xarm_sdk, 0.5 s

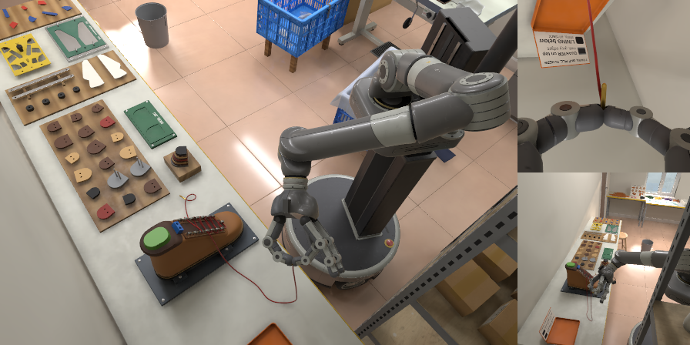R 514 481 284, 20 85 -49, -83 41 38, 0, tips 0 -11 158, 30 104 171, 0 8 160, -30 105 171. Base. Camera 701 771 1128, -16 -55 -82, -98 21 5
arm.set_servo_cartesian([514.0, 480.6, 284.0, 142.1, 51.5, -147.9])
arm.set_gripper_position(0)
arm.move_thumb(0.0, -11.4, 157.7)
arm.move_index(30.3, 103.9, 171.2)
arm.move_middle(0.0, 8.4, 159.6)
arm.move_ring(-30.3, 104.7, 171.1)
base.move(0.0, 0.0, 0.0)

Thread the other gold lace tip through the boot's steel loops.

arm.set_servo_cartesian([579.0, 419.8, 214.8, 198.2, 41.6, -88.7])
arm.move_thumb(0.0, -9.5, 156.8)
arm.move_index(30.3, 103.4, 171.9)
arm.move_middle(0.0, 4.8, 157.7)
arm.move_ring(-30.3, 104.2, 171.3)
